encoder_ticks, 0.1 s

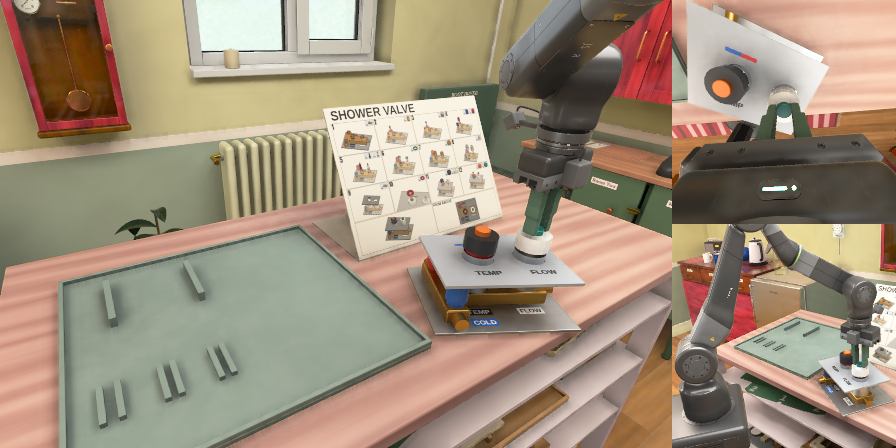R joints -1 35 89 0 56 -32, 540 -57 141, 0 0 -100, 54 -84 0, 21. Torso joints 491. Base. Camera -36 252 418, 89 1 -45, 3 -100 3
2036,2445,3056,2046,2688,1688,21,491,0,0,2048

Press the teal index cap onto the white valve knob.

2036,2458,3064,2048,2669,1688,0,490,0,0,2048
